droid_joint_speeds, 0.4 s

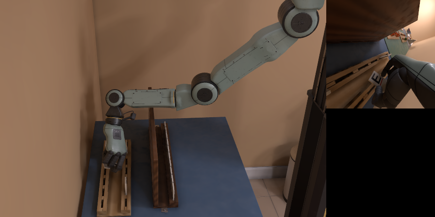R joints 8 41 46 38 -85 -130, 744 32 61, 41 4 -91, -34 94 -11, 20, tips 23 29 129, 23 82 131, 8 53 79, -14 51 69. Torso joints 765. Camera 616 1314 1060, -6 -86 -50, -100 6 0

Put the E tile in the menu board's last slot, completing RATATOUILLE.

[0.00, -0.02, 0.13, 0.00, -0.09, 0.07, 0.86, 0.000, 0.000, 0.000, 0.000, 0.000, 0.000, 0.000, 0.000, 0.000, 0.000, 0.000, 0.000, 0.000]
